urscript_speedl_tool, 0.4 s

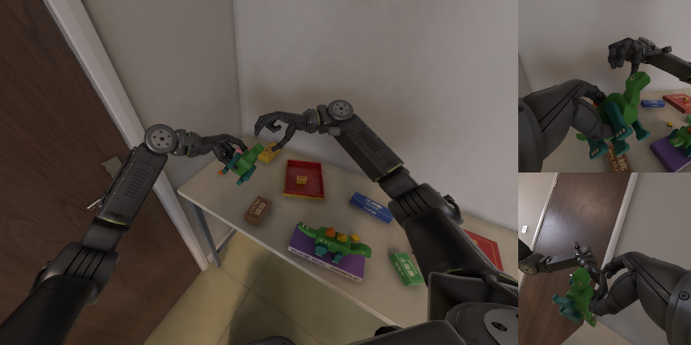R 20 293 427, -70 62 -34, -70 -67 23, 52, tips 13 7 104, 20 72 105, 6 72 105, -8 34 55, -18 33 50. L -55 347 408, 71 67 -23, -45 18 -87, 43, tips 12 -12 105, 20 -68 105, 6 -68 106, -8 -27 69, -17 -28 67. Base. Camera 586, 0 70 72, 100 0 0

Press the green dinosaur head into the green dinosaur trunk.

speedl(in_tool([0.003, 0.005, 0.021, 0.08, -0.01, 0.11]), a=5) # right
rq_move(91) # right
set_thumb([0.000, 0.000, 0.000]) # right
set_index([0.000, 0.000, 0.000]) # right
set_middle([0.000, 0.000, 0.000]) # right
set_ring([0.000, 0.000, 0.000]) # right
set_little([0.000, 0.000, 0.000]) # right
speedl(in_tool([0.000, 0.000, 0.000, 0.00, 0.00, 0.00]), a=5) # left
rq_move(166) # left
set_thumb([0.000, 0.000, 0.000]) # left
set_index([0.000, 0.000, 0.000]) # left
set_middle([0.000, 0.000, 0.000]) # left
set_ring([0.000, 0.000, 0.000]) # left
set_little([0.000, 0.000, 0.000]) # left
set_base([0.000, 0.000, 0.000])
